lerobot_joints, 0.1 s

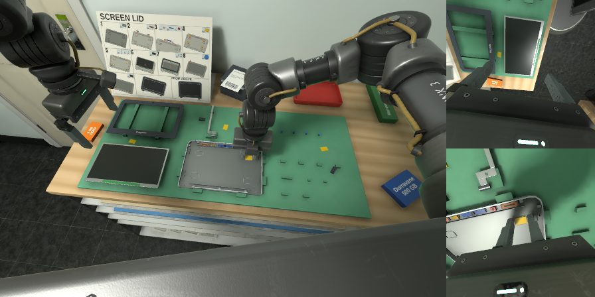R joints 87 19 -112 106 -68 -9 9, 458 -139 29, 0 0 -100, -23 -97 0, 29. L joints 123 33 -124 117 -65 18 -120, 477 249 234, 0 0 -100, -94 34 0, 110. Torso joints 811. Base. Head -7 58. Camera 119 -9 632, 53 -7 -85, -13 -99 0
{"right_j1.pos": 86.9, "right_j2.pos": 18.7, "right_j3.pos": -112.3, "right_j4.pos": 105.6, "right_j5.pos": -67.9, "right_j6.pos": -9.0, "right_j7.pos": 9.0, "right_grip.pos": 26, "left_j1.pos": 122.6, "left_j2.pos": 32.7, "left_j3.pos": -123.5, "left_j4.pos": 116.9, "left_j5.pos": -64.8, "left_j6.pos": 17.9, "left_j7.pos": -119.9, "left_grip.pos": 100, "t1.pos": 810.7, "forward.pos": 0.0, "left.pos": 0.0, "turn_left.pos": 0.0, "pan.pos": -7.2, "tilt.pos": 57.7}

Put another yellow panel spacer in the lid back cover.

{"right_j1.pos": 88.2, "right_j2.pos": 19.0, "right_j3.pos": -111.6, "right_j4.pos": 106.9, "right_j5.pos": -68.9, "right_j6.pos": -8.0, "right_j7.pos": 10.1, "right_grip.pos": 26, "left_j1.pos": 122.6, "left_j2.pos": 32.8, "left_j3.pos": -123.5, "left_j4.pos": 117.0, "left_j5.pos": -64.8, "left_j6.pos": 17.8, "left_j7.pos": -119.9, "left_grip.pos": 100, "t1.pos": 810.7, "forward.pos": 0.0, "left.pos": 0.0, "turn_left.pos": 0.0, "pan.pos": -7.0, "tilt.pos": 57.7}
